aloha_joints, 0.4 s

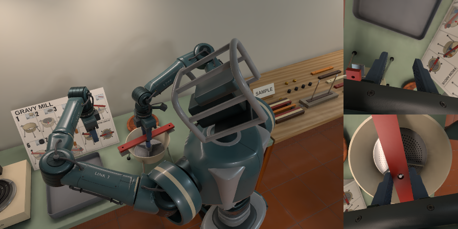R joints 121 8 -108 99 -61 73 4, 379 34 186, 0 2 -100, -98 21 0, 30. L joints 110 38 -99 83 -75 94 -60, 519 204 221, 0 0 -100, 97 -25 0, 47. Torso joints 400. Base. Camera -227 455 925, 55 -52 -65, -71 -70 -4
[1.917, 0.655, -1.735, 1.452, -1.304, 1.649, -1.043, 0.42, 2.111, 0.145, -1.893, 1.730, -1.057, 1.271, 0.067, 0.27, 0.400, 0.000, 0.000, 0.000]

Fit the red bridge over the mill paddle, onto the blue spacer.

[1.917, 0.655, -1.735, 1.453, -1.304, 1.649, -1.043, 0.42, 2.095, 0.142, -1.907, 1.742, -1.077, 1.248, 0.078, 0.18, 0.400, 0.000, 0.000, 0.000]
